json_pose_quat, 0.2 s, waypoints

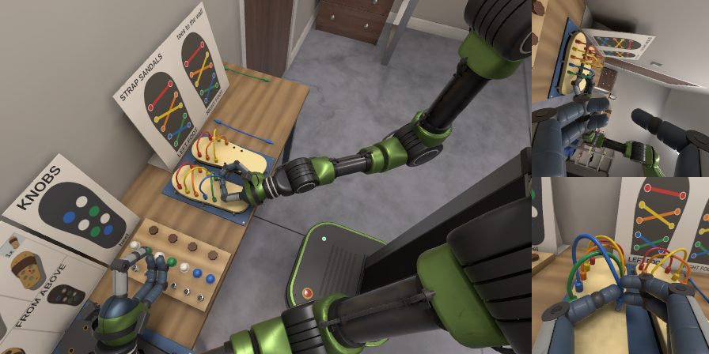R 551 40 884, 97 -6 -23, 0 -97 24, 0, tips 0 -8 130, 12 8 131, -12 9 130. L 539 312 1055, 21 -97 -9, 22 -4 97, 26, tips 0 22 129, 12 -21 131, -12 -21 131. Base. Camera 303 363 1586, 16 -46 -87, -93 -37 3
{"right": {"position": [0.551, 0.040, 0.884], "rotation": [0.097, 0.780, 0.075, 0.614], "gripper": 0.000, "thumb": [0.000, -0.008, 0.130], "index": [0.012, 0.008, 0.131], "middle": [-0.012, 0.009, 0.130]}, "left": {"position": [0.539, 0.312, 1.055], "rotation": [0.675, 0.721, 0.155, -0.001], "gripper": 0.026, "thumb": [0.000, 0.022, 0.129], "index": [0.012, -0.021, 0.131], "middle": [-0.012, -0.021, 0.131]}, "base": [0.000, 0.000, 0.000]}

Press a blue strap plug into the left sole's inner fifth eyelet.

{"right": {"position": [0.551, 0.041, 0.880], "thumb": [0.000, 0.001, 0.123], "index": [0.012, 0.000, 0.126], "middle": [-0.012, 0.002, 0.126]}, "left": {"thumb": [0.000, 0.023, 0.129]}}
